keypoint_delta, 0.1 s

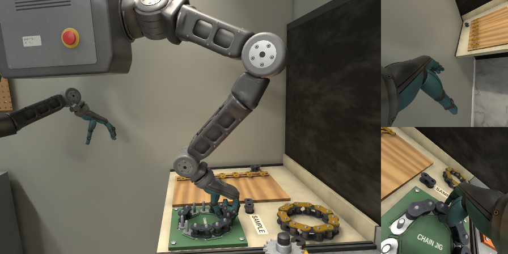R 93 424 742, 5 100 1, 100 -5 2, 10, tips 16 30 123, 16 65 125, 6 45 63, -10 42 56. L -410 247 1131, 1 100 -1, -80 0 -61, 96, tips 15 12 123, 21 -106 124, 4 -106 125, -13 -107 122. Base. Camera 456, -1 18 98, 100 5 0

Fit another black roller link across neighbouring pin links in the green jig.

R500500500488501500511500500t499491501i499505501m500498508r500500506 L500500500t500500500i500500500m500500500r500500500 B500500500
